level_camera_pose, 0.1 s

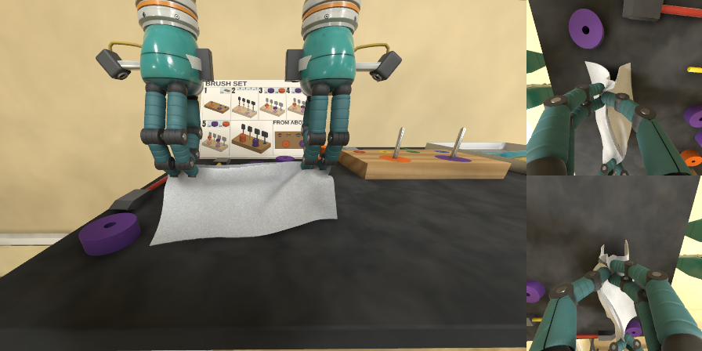R 73 67 238, 0 100 -1, 2 -1 -100, 0, tips 0 -14 143, 12 2 142, -12 -2 145. L -103 66 236, -1 100 -1, 1 1 100, 0, tips 0 -9 140, 12 -21 145, -12 -20 145. Base. Head 0 20. Camera 155, 0 34 94, 100 0 0
R518517310500600499502499400000t500500500i500500500m500500500 L474517309499600499501501600000t500500500i500500500m500500500 B500500500 E500500

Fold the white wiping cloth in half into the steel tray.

R518511310500600499501499400000t500518491i500493496m500484491 L474511309499600499501501600000t500488491i500513495m500513495
